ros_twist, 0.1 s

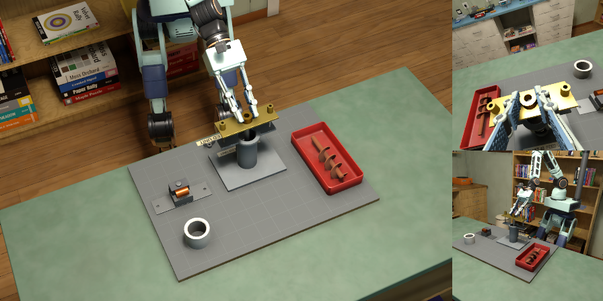R 651 92 216, 79 20 -58, 24 -97 -1, 29. Base. Camera 1741 -119 1388, -64 9 -77, 18 98 -3

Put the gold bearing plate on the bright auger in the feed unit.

twist: {linear: {x: -0.002, y: 0.003, z: -0.028}, angular: {x: 0.00, y: 0.00, z: 0.00}}
gripper: {position: 0.000}
cmd_vel: {linear: {x: 0.000, y: 0.000}, angular: {z: 0.00}}
